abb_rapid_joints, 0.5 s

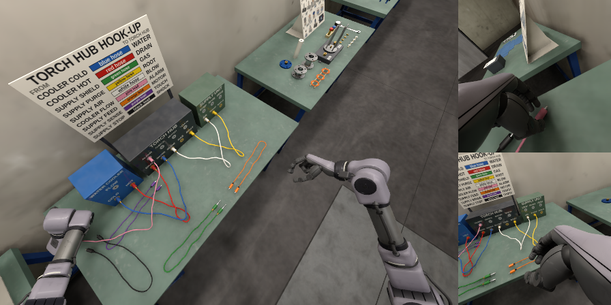R joints -1 42 123 77 -74 28, 420 -242 278, -28 63 -72, 95 27 -14, 23, tips 15 28 124, 22 66 125, 5 66 125, -11 40 66, -27 38 59. L joints -9 42 64 17 -86 138, 196 701 26, 2 6 -100, 84 -55 -1, 23, tips 15 -28 124, 22 -66 126, 5 -66 125, -11 -40 66, -27 -38 59. Torso joints 631. Base. Head 0 64. Camera 222 0 873, 44 0 -90, 0 -100 0
T_ROB_R: MoveAbsJ [-0.6,42.4,122.9,76.7,-73.8,27.8], vmax, fine, tool0;
T_ROB_R: g_MoveTo 22.7;
T_ROB_R: Set_thumb [15.2,28.2,124.4];
T_ROB_R: Set_index [22.2,66.0,125.4];
T_ROB_R: Set_middle [5.0,65.9,125.3];
T_ROB_R: Set_ring [-11.3,40.4,65.9];
T_ROB_R: Set_little [-27.1,37.9,59.3];
T_ROB_L: MoveAbsJ [-8.8,42.4,64.1,17.2,-86.3,137.6], vmax, fine, tool0;
T_ROB_L: g_MoveTo 23.5;
T_ROB_L: Set_thumb [15.4,-27.6,124.2];
T_ROB_L: Set_index [22.2,-66.4,125.9];
T_ROB_L: Set_middle [5.0,-65.7,125.0];
T_ROB_L: Set_ring [-11.3,-40.0,65.8];
T_ROB_L: Set_little [-27.1,-37.8,59.3];
Set_torso [631.3];
Set_base [0.0,0.0,0.0];
Set_head [0.0,63.9];

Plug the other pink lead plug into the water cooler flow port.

T_ROB_R: MoveAbsJ [-0.6,42.5,122.9,76.8,-73.8,27.8], vmax, fine, tool0;
T_ROB_R: g_MoveTo 23.0;
T_ROB_R: Set_thumb [15.1,27.5,124.4];
T_ROB_R: Set_index [22.7,66.4,125.2];
T_ROB_R: Set_middle [5.0,66.3,125.5];
T_ROB_R: Set_ring [-11.5,40.4,66.0];
T_ROB_R: Set_little [-27.4,37.8,59.4];
T_ROB_L: MoveAbsJ [-6.8,40.6,60.4,14.4,-84.0,136.5], vmax, fine, tool0;
T_ROB_L: Set_index [22.5,-66.4,125.9];
T_ROB_L: Set_middle [5.0,-65.6,125.0];
T_ROB_L: Set_ring [-11.3,-40.0,65.5];
T_ROB_L: Set_little [-27.1,-37.8,59.0];
Set_base [-0.1,0.1,0.0];
Set_head [0.1,63.9];
